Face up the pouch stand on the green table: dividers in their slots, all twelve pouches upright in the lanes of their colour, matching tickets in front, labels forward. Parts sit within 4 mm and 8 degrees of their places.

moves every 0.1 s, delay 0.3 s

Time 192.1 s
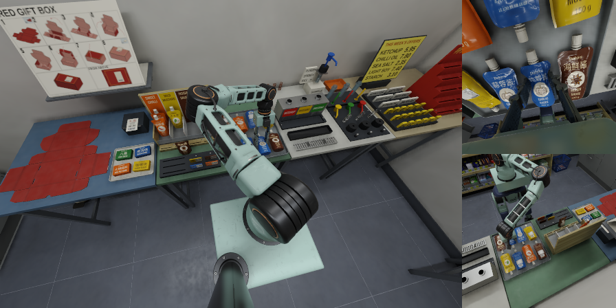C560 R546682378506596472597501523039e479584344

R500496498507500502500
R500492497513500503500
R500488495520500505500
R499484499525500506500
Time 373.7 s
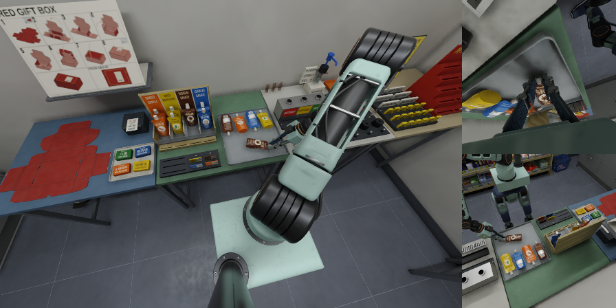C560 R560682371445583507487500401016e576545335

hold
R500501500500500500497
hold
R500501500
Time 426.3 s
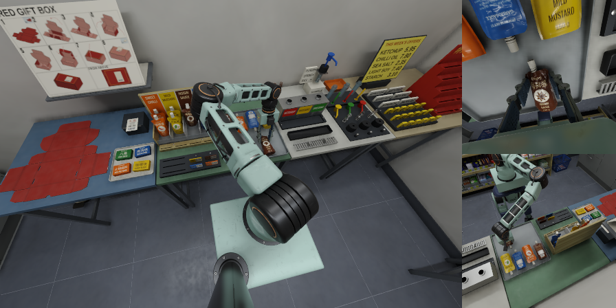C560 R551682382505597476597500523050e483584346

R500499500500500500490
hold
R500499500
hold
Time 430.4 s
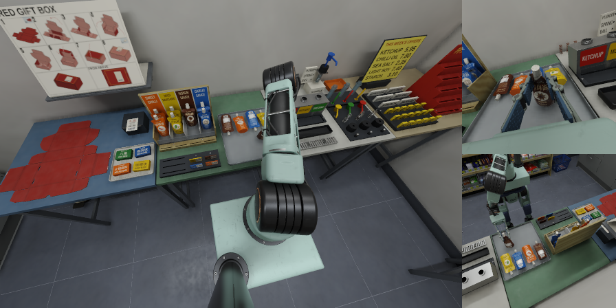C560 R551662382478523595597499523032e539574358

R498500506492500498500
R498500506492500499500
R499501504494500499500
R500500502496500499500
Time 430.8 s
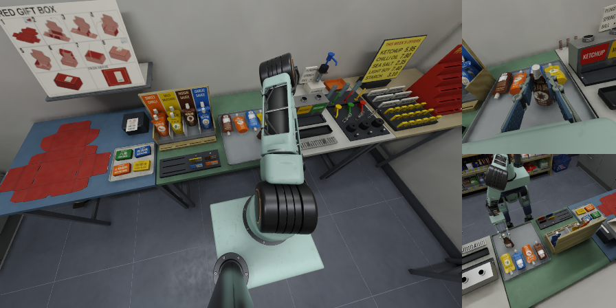C560 R551662384479531593597499523032e536568357

R500500501
hold
hold
R500500500
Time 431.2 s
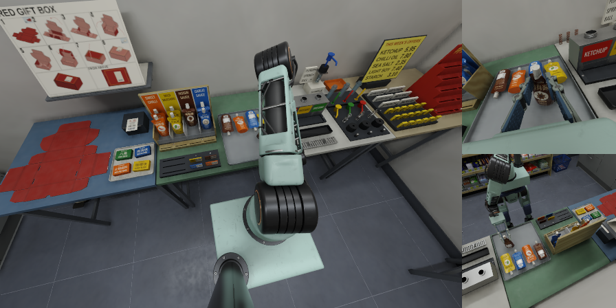C560 R550662385479539590597500523032e531561356

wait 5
R500500501
hold
R499500501
R499500501500500500506
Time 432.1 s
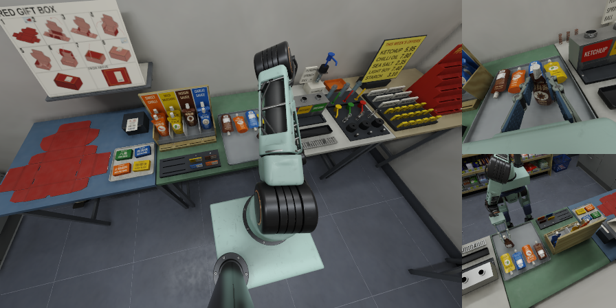C560 R550662385479539590597500523032e531561356

R500500502
hold
R500500501
hold
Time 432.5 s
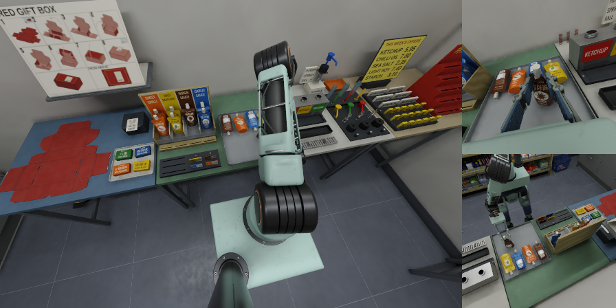C560 R550662386479539590597500523036e531561356

hold
hold
hold
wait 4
R500500500500500500506
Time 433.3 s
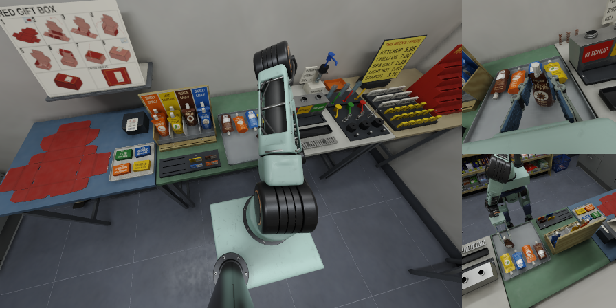C560 R550662386479539590597500523038e531560356

hold
hold
hold
hold
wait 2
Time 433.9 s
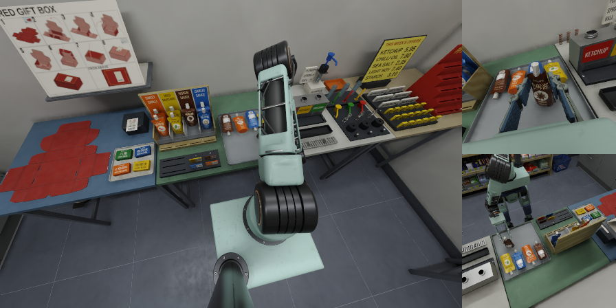C560 R550662386479539590597500523045e531560356

hold
R500500500500500500504
hold
hold
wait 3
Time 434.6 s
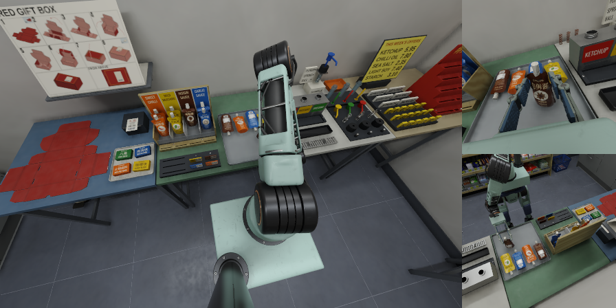C560 R550662386479539590597500523049e531560356

R500500500500500500504
hold
hold
hold
hold
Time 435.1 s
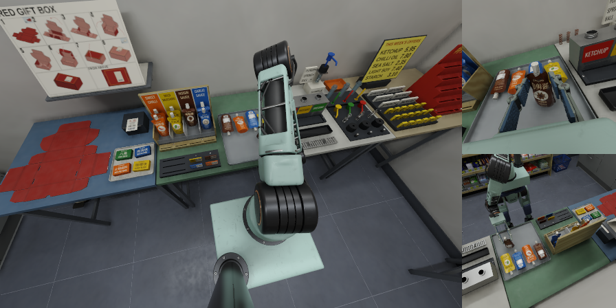C560 R550662386479539590597500523052e531560356

hold
R501500499500500500504
hold
hold
hold
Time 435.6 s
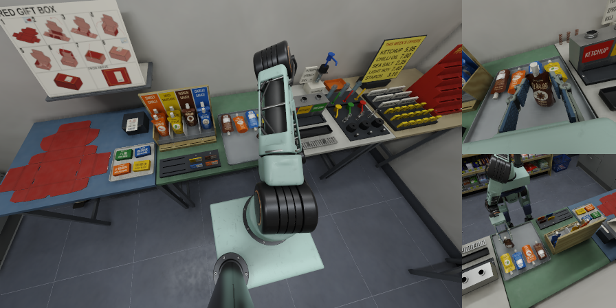C560 R550662386479539590597500523053e531560356

hold
R500500498500500500503
R500500497
hold
R500500499
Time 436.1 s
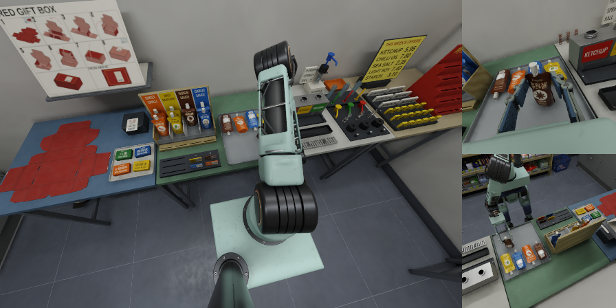C560 R550662386479539590597500523057e531560356

hold
hold
hold
hold
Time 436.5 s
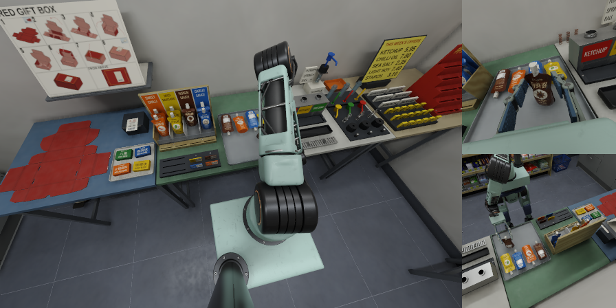C560 R550662385479539590597500523060e531561356

R500500500500500500504
hold
hold
hold
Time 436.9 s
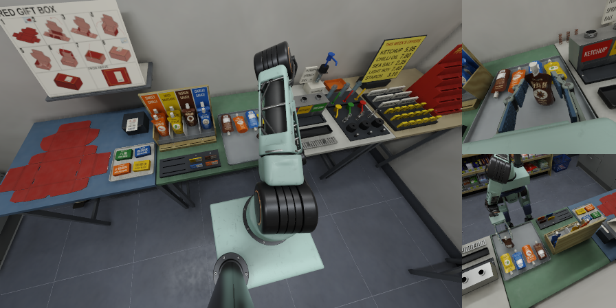C560 R550662385479539590597500523060e531561356

hold
hold
hold
hold
hold
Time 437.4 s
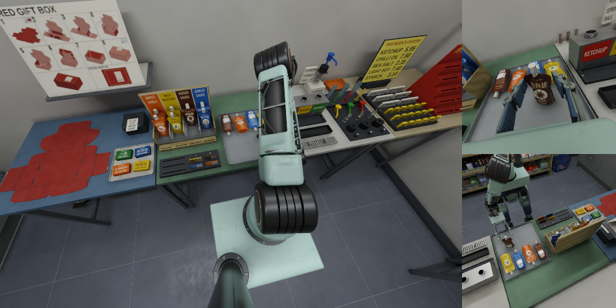C560 R550662385479539590597500523064e531561356

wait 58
R501501500500500500504
hold
R500500500
hold
hold
hold
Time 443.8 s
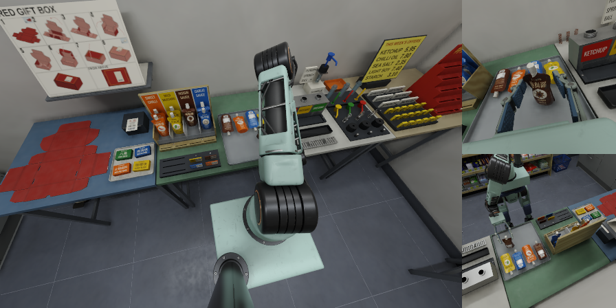C560 R550662385479539590597500523068e531561356

hold
hold
hold
hold
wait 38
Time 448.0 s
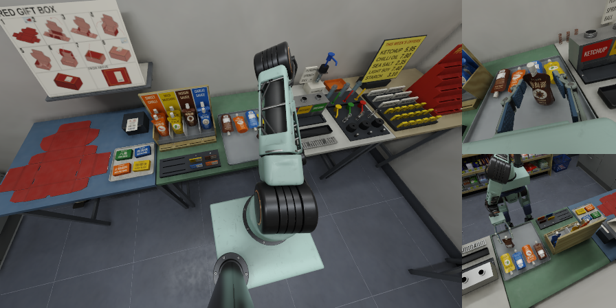C560 R550662385479539590597500523068e531561356

hold
hold
hold
hold
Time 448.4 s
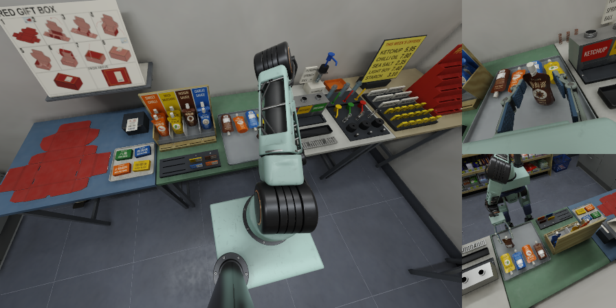C560 R550662385479539590597500523068e531561356

hold
hold
hold
hold
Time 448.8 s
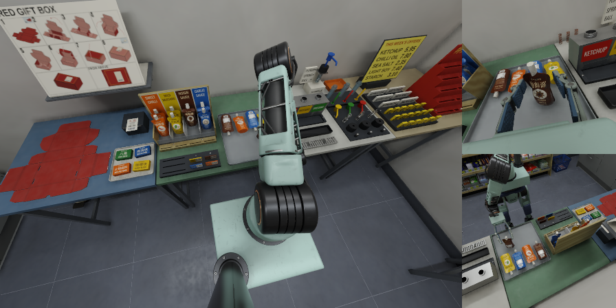C560 R550662385479539590597500523068e531561356

hold
hold
hold
hold
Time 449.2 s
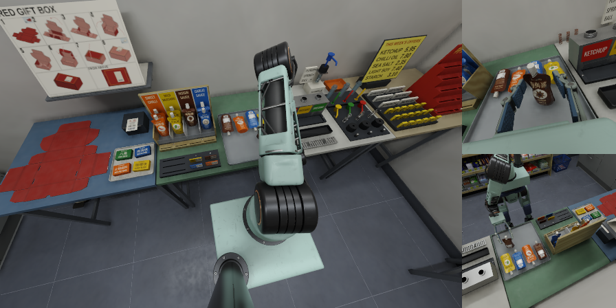C560 R550662385479539590597500523068e531561356

R500501500
R501502501
hold
hold
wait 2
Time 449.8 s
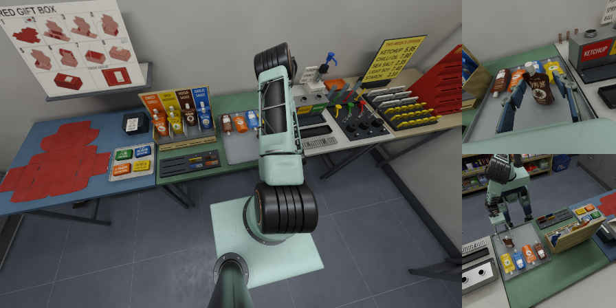C560 R550663385479539590597500523068e531561356

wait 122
R499502500
R499505500
R498506500500502500500
R498505500501504500500
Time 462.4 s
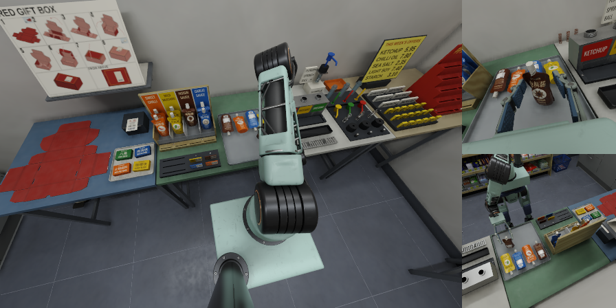C560 R550663385479539590597500523068e531561356

R498505500503505501500
R498504501504506501500e497512503
R497504501503507500500e492511502
R496503501503507500500e489510502
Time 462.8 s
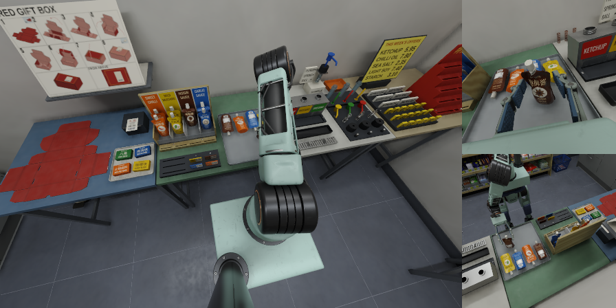C560 R550665385482537591598500519068e531563357

R498503500503506500500e489511502
R499502500502504501500e490510501
R500502500501503501500e490506501
Re491506500
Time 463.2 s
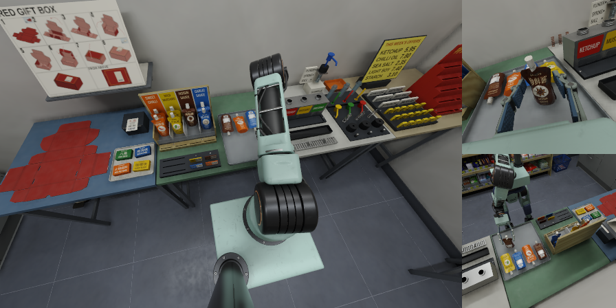C560 R549667386492533594600499509068e529568358

R499500501
hold
hold
hold
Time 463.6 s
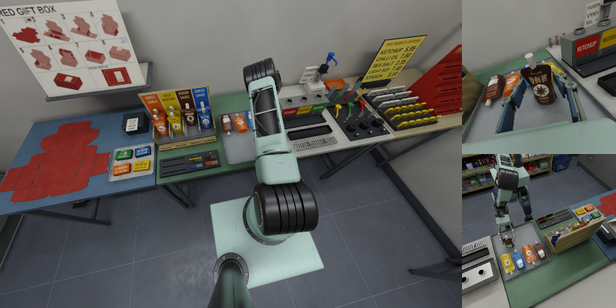C560 R548667386495531595600500506068e524572358

R500500500500500500486
hold
hold
hold
hold
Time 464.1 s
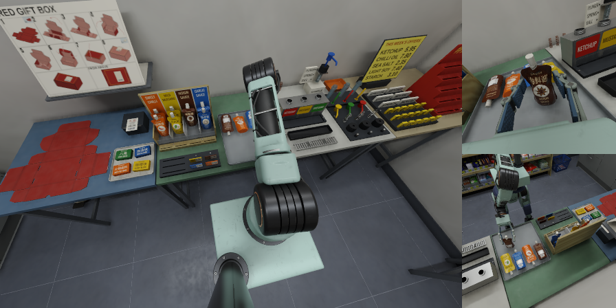C560 R548667386495531595600500506065e524571358

hold
hold
hold
hold
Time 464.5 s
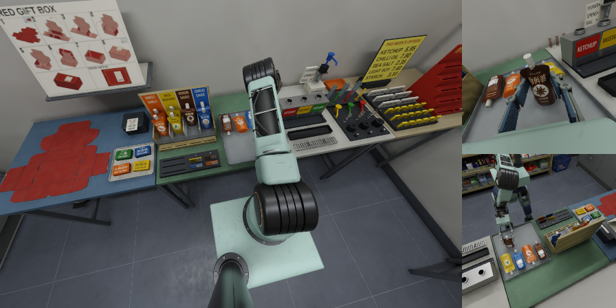C560 R548667386495531595600500506054e524571358

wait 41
R500500500500500500497
hold
hold
hold
R500500500500500500497
hold
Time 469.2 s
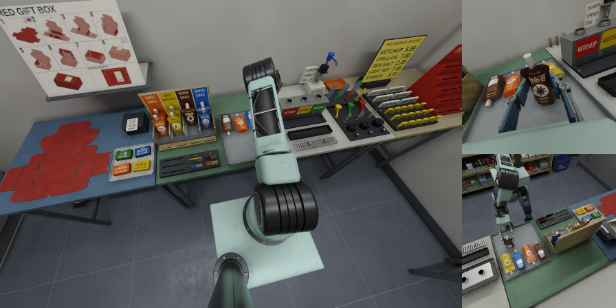C560 R548667386495531595600500506051e524571358

hold
hold
R500500500500500500497
R500500500500500500496
hold
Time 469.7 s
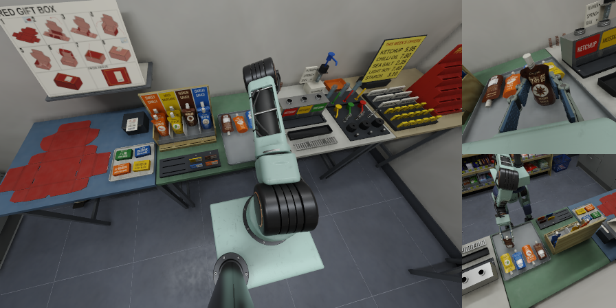C560 R548667386495531595600500506048e524571358

hold
R500500500500500500497
hold
hold
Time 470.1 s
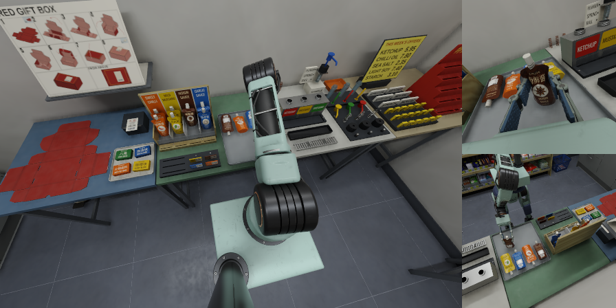C560 R548667386495531595600500506045e524571358

hold
hold
hold
R500500500500500500493
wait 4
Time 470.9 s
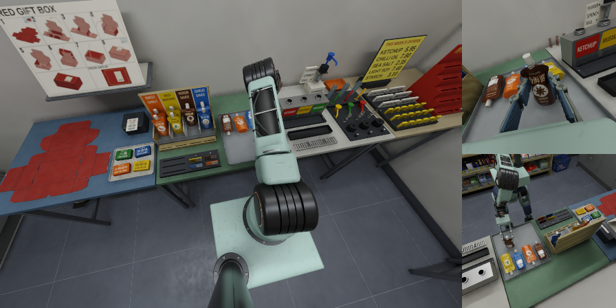C560 R548667386495531595600500506041e524571358

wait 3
R500499500e494501500
R499497500e490501499
R496493501e486496498
R493490502500499500500e483493497
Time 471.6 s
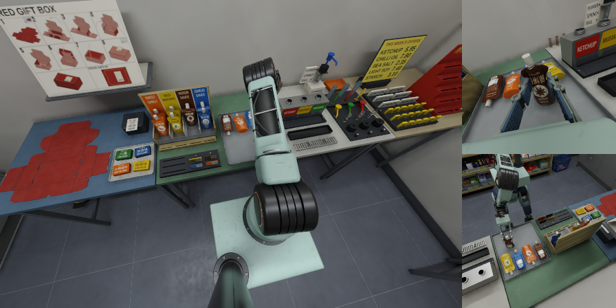C560 R548667386495531595600500506036e524571358

R485489503500497500500e475493495
R479489504500496499500e467496492
R471490503501496500500e456497490
R466491501501496500500e452499486
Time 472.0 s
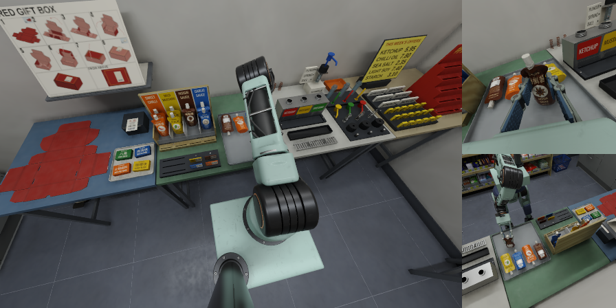C560 R547665386494531595600500506036e518570357

R462494499500496500500e455498483
R459495497500495500500e455498480
R459497495501496500500e456499478
R457497494501496500500e455500473
